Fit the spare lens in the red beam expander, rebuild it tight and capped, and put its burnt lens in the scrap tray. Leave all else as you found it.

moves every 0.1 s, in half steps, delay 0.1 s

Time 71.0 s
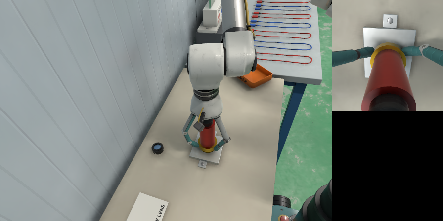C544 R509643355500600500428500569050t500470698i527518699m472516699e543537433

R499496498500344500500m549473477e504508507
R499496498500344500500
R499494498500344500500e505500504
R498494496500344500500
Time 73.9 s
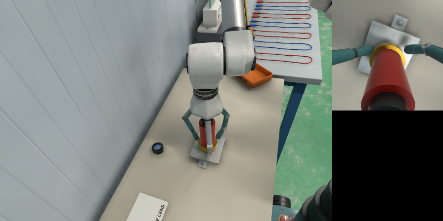C544 R509643355500600500585500447060t500465698i532519699m469519699e544539434

R501468497t500498500m499500500
R501466497t500498501
R501470497t500498501i501500500m498500500
R501478497
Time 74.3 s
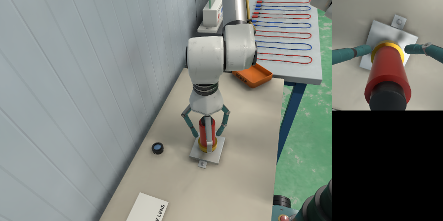C544 R509639355500600500585500447062t500463699i532519699m468519699e545537434

hold
hold
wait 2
Rt500503500i498499500m502499500
Rt500505500i496497500m504498500
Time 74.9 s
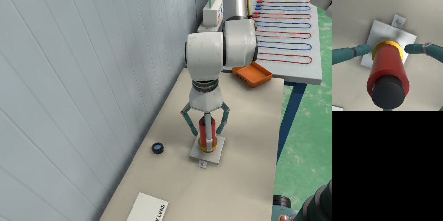C544 R509637355500600500585500447064t500462699i533519699m467519699e545536434

hold
Rt500505500i496497500m503498500
Rt500505500i496498500m503498500
Rt500505500i496498500m503498500
